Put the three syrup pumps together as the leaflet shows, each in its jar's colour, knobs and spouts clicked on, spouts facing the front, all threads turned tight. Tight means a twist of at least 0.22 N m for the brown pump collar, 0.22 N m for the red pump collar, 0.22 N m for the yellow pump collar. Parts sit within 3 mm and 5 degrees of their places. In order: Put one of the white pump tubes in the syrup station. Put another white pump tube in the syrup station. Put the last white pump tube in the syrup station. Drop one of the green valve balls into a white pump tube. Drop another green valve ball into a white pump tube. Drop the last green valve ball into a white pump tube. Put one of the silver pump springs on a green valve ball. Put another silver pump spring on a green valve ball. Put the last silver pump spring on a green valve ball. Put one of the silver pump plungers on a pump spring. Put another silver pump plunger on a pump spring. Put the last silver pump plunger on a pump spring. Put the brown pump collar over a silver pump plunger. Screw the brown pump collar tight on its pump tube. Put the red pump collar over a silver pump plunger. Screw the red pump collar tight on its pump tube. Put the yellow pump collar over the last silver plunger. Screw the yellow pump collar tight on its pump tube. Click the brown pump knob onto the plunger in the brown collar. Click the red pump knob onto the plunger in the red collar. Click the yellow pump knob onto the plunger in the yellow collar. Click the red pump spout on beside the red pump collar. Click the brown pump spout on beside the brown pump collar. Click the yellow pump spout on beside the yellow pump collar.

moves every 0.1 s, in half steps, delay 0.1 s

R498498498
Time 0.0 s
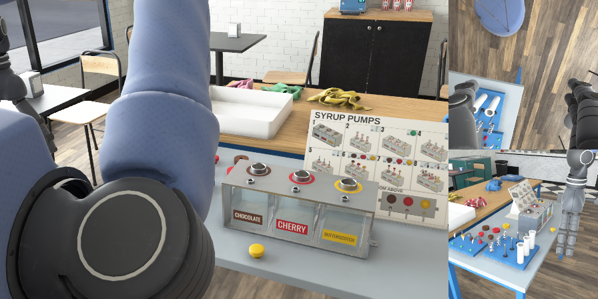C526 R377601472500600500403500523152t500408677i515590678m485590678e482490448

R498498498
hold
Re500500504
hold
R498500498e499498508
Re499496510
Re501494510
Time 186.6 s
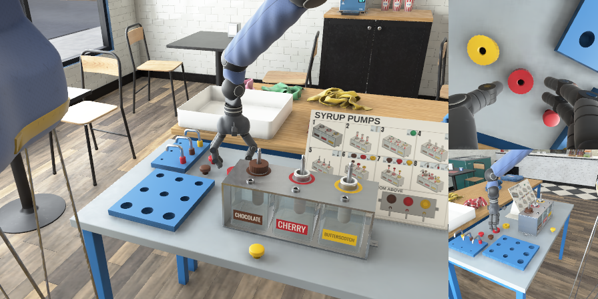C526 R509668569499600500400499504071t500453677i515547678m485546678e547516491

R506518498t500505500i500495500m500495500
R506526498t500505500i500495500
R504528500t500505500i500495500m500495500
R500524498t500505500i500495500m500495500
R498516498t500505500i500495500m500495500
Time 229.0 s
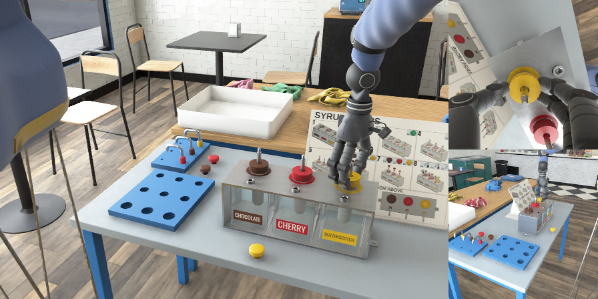C526 R584636486500600500414500449046t500466676i515535678m485534678e575494393

R498498496500596498500
R498498496500594498500
R498498496500594498500
R498498496500594500500
R496498496500596500500e502498504
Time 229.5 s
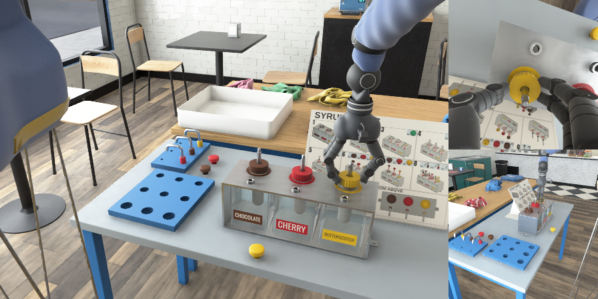C526 R584636485500600500406500534046t500466676i515535678m485534678e575495392

R496498498500594498500
R496498498500594498500
R496498498500594498500
R496498498500594498500
R496498498500594500500
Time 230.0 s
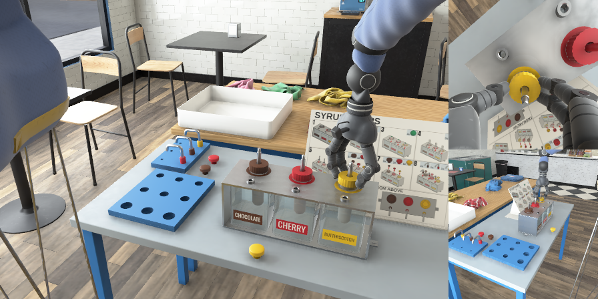C526 R584636485500600500467500594046t500466676i515534678m485534678e575495392

R496498498500594500500
R494498498500594498500
R494498500500594498500
R496498500500594500500
R496498500500594500500
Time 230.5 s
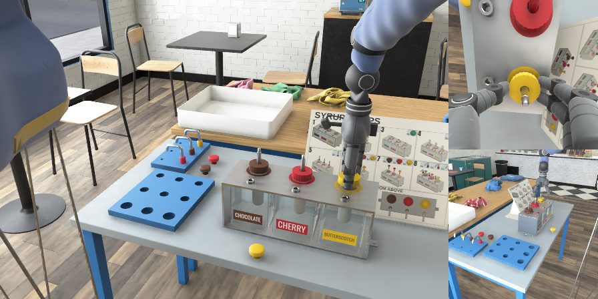C526 R583636485500600500552499586046t500466676i515534678m485534678e575495391

R496498500500594500500
R496498502500594500500
R496498502500594500500
R496498500500568500500
Re501494514
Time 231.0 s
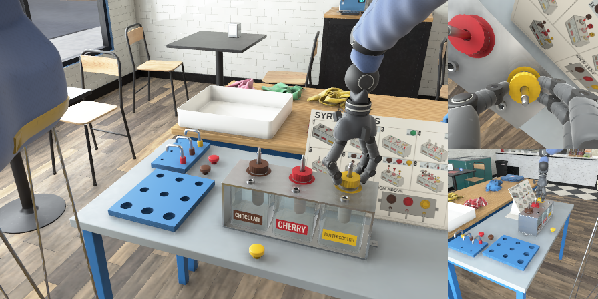C526 R583636485500600500598500522046t500466676i515534678m485534678e575496391

R498498500500506500500
Re501496514
hold
hold
R498496498500500500500
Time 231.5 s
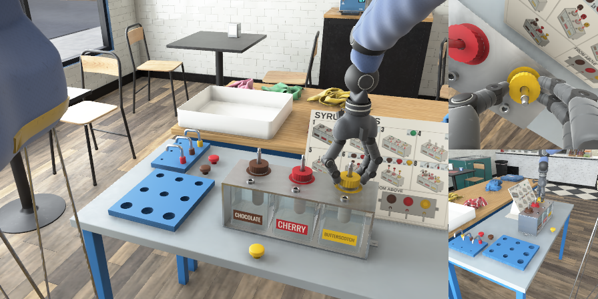C526 R583636485500600500598500519046t500466676i515534678m485534678e575495392

hold
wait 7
R498498500500498500500t500511497i500490497m500490498
R496498500500496500500t500502500i500498500m500498500
R496498500500496500500t500499500i500501500m500501500
R496498500500494500500t500498500i500502500m500503500
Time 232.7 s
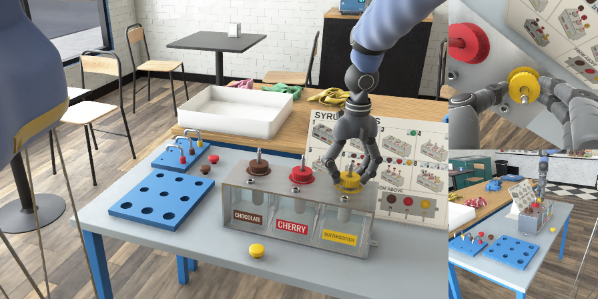C526 R583636485500600500598500521048t500464677i515535678m485535678e575495392

R496498500500488500500t500497500i500503500m500504500
R498498498500478500500t500496500i500504500m500504500
R498498496500456500500t500496500m500503500
R498496496500434500500
R498496496500418500500
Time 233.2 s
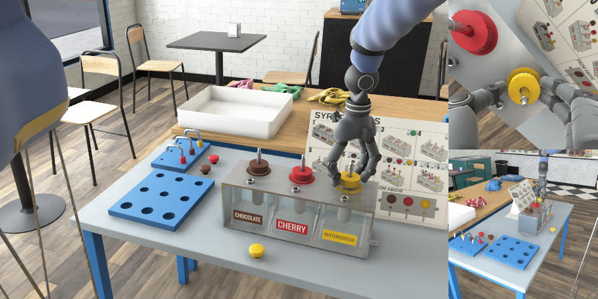C526 R583637485500600500586500551058t500459676i515539678m485540678e575495392

R500496498500410500500
R500496498500406500500
R500496498500406500500
R498496498500406500500
R498496498500406500500
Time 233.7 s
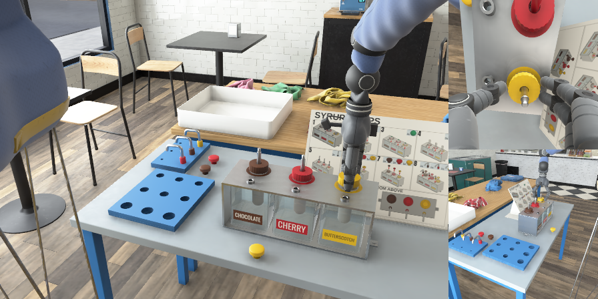C526 R583636485500600500516500599058t500459676i515540678m485540678e575495391

R500496500500406500500
R500496500500406500500
R498496498500406500500e503498512
R498498498500406500500
R498496502500406500500
